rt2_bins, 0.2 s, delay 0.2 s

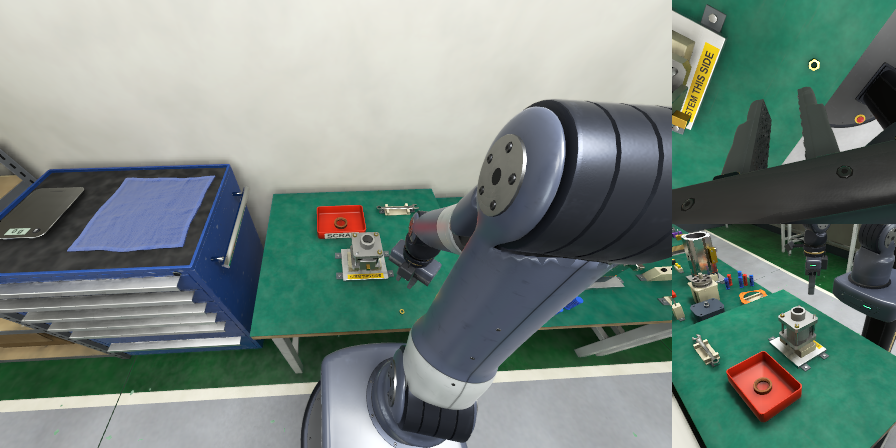R 322 -56 141, 1 0 -100, -70 -71 -1, 24. Base. Head -3 50. Camera 17 149 753, 64 -3 -77, -5 -100 0

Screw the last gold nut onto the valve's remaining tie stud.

0 121 126 97 128 128 179 198 128 128 128 128 128
